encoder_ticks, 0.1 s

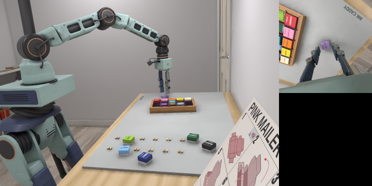R joints -53 68 -13 50 13 62 -3, 484 495 69, 1 -1 -100, -71 71 -1, 44. Torso joints 423. Base. Camera 703 -858 401, -26 94 -24, 97 25 -8
1444,2825,1902,2620,2193,2758,2017,44,423,0,0,2048

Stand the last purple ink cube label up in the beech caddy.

1445,2830,1903,2617,2193,2757,2016,44,423,0,0,2048
